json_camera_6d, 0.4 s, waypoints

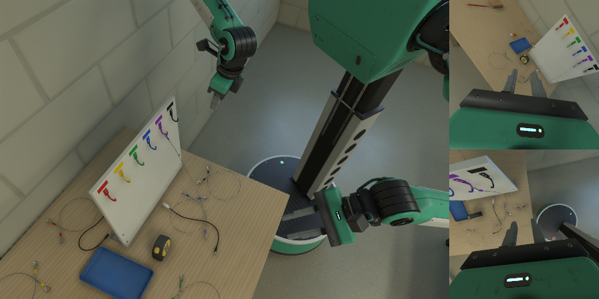R -22 -141 861, -25 52 82, 41 -71 58, 30. L 146 169 647, -85 33 41, -25 -94 24, 30. Base. Camera 1778, 6 -60 -80
{"right": {"position": [-0.022, -0.141, 0.861], "rotation": [-0.875, -0.484, 0.034, 0.413, -0.706, 0.576], "gripper": 0.030}, "left": {"position": [0.146, 0.169, 0.647], "rotation": [-0.463, -0.102, -0.880, -0.253, -0.937, 0.242], "gripper": 0.030}, "base": [0.000, 0.000, 0.000]}

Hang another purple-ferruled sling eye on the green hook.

{"right": {"position": [0.011, -0.188, 0.880], "rotation": [-0.875, -0.483, 0.036, 0.415, -0.709, 0.569], "gripper": 0.030}, "left": {"position": [0.109, 0.203, 0.735], "rotation": [-0.493, 0.206, -0.845, -0.545, -0.830, 0.116], "gripper": 0.030}, "base": [0.000, 0.000, 0.000]}
